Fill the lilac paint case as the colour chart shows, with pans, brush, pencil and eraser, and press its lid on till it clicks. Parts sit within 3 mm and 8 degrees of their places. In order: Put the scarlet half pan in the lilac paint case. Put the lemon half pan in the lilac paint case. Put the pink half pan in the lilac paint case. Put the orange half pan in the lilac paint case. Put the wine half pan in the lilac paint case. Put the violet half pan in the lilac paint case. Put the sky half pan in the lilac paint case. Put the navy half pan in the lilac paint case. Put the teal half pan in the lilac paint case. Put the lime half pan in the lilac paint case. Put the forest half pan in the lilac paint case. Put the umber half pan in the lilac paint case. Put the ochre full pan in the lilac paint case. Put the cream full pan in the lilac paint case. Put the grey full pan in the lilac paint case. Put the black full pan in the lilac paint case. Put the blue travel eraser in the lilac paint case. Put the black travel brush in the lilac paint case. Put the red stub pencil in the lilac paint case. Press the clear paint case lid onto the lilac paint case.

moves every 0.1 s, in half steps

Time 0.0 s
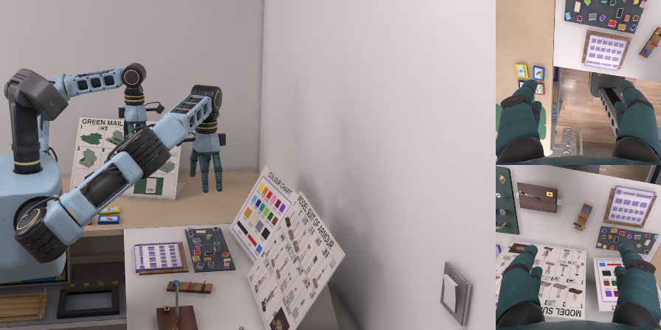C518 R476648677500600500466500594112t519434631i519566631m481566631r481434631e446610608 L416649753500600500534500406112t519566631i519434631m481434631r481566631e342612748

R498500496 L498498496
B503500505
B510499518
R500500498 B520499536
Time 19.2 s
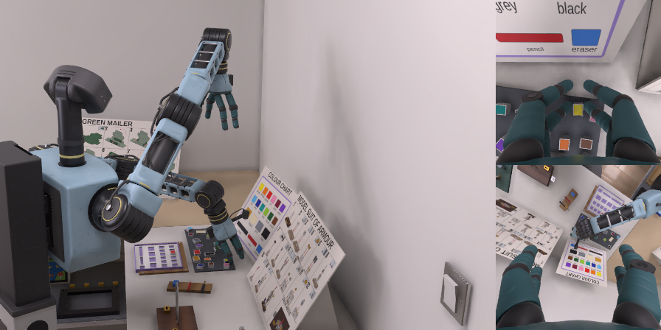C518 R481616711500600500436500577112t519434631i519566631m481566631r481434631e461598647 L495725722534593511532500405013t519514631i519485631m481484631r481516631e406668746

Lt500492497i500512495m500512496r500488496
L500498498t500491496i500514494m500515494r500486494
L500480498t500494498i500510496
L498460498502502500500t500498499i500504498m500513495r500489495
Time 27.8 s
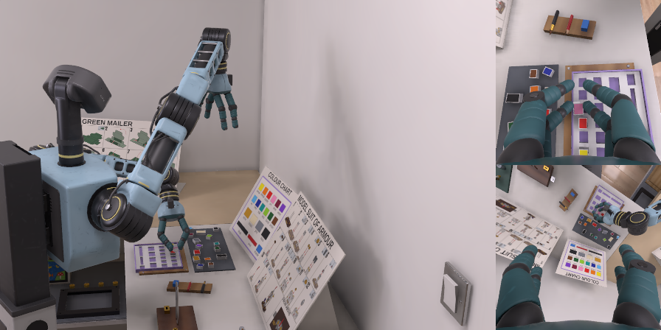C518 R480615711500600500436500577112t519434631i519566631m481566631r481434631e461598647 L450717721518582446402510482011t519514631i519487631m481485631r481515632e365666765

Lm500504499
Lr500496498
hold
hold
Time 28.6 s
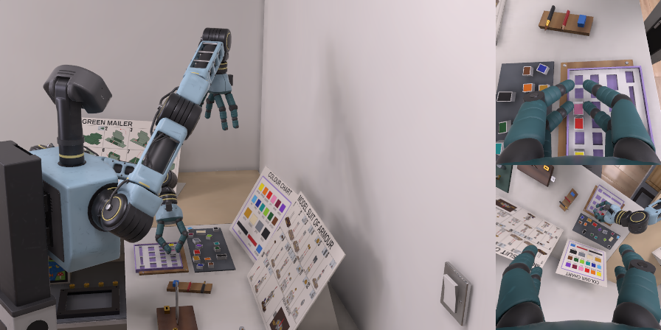C518 R481616711500600500436500577112t519434631i519566631m481566631r481434631e461598647 L448720721517582445402509482011t519514631i519487631m481486631r481515631e364667765

Lm500505498r500495498
hold
hold
Lr500495498
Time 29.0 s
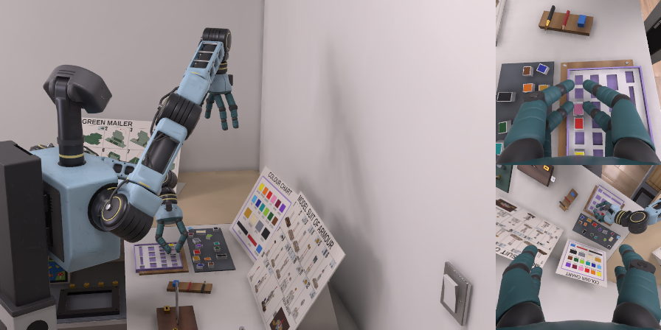C518 R481616711500600500436500577112t519434631i519566631m481566631r481434631e461598647 L448720721517582445402509482011t519514631i519487631m481486631r481514631e364667765

hold
Lm500506498r500494498
hold
L502498496
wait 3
L500506498
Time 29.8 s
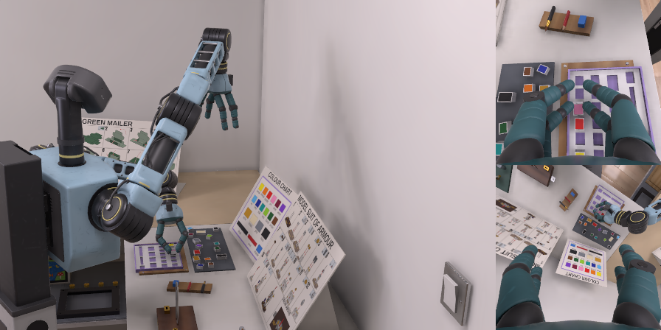C518 R481616711500600500436500577112t519434631i519566631m481566631r481434631e461598647 L449720721517582445402509482011t519514631i519487631m481486631r481514631e364667765

L500514498500504500500m500507498
L500518498r500493499
L498518498
hold
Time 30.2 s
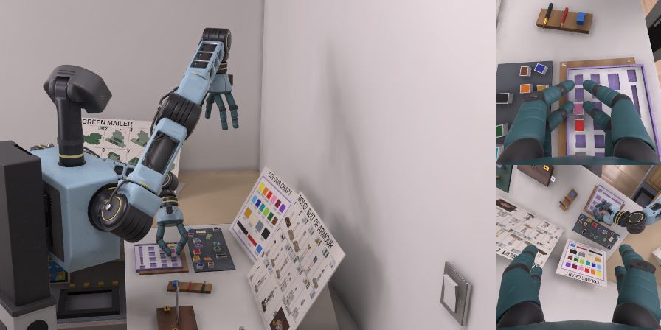C518 R481616711500600500436500577112t519434631i519566631m481566631r481434631e461598647 L449722721516582445402509484011t519514631i519487631m481486631r481514632e365668764

L496506498r500493498
L496502500
Lr500493497
hold
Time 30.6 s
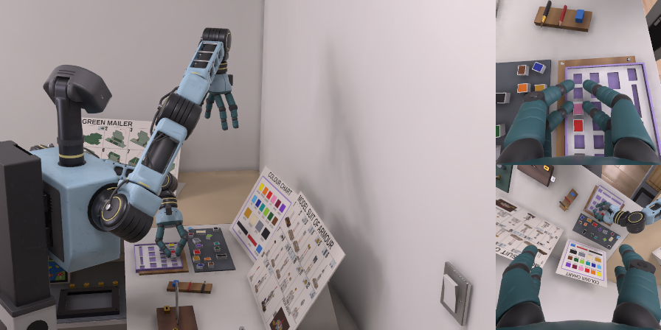C518 R481616711500600500436500577112t519434631i519566631m481566631r481434631e461598647 L448723721516582445402509484011t519514631i519487631m481486631r481514632e364668764

L498500500t500505500i500494500m500502498r500499498
Lt500506500i500493500m500500498r500501498
Lm500499498r500502498
Lr500503499
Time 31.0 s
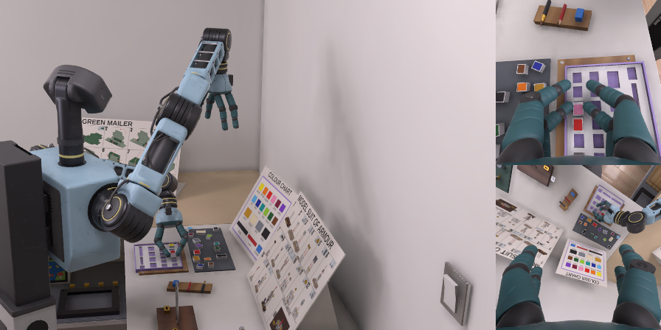C518 R481616711500600500436500577112t519434631i519566631m481566631r481434631e461598647 L448723722516582445402509484022t519519631i519481631m481484630r481515630e364668764

Lm500498499r500503499
Lm500497501r500503501
L500496498r500503502
L502478498500498500500m500497502
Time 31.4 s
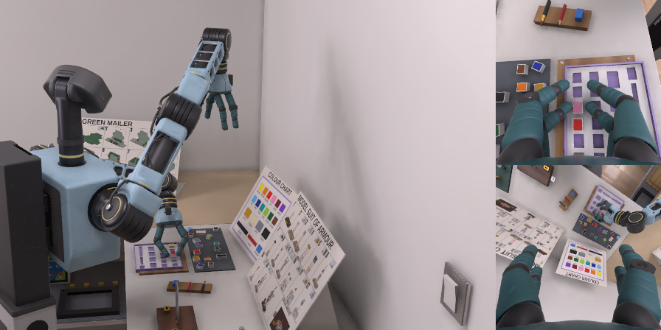C518 R481616711500600500436500577112t519434631i519566631m481566631r481434631e461598647 L448723722516582445402509484023t519520631i519480631m481482630r481519630e364668764

L504458498500494500500t500499500i500501500m500498501r500501501
L518448494502472502500t500495498i500507498m500505499r500495498
L535452493507448505500t500492497i500512496m500510496r500490496
L557466491511416509500t500499500i500501500m500501500r500499500
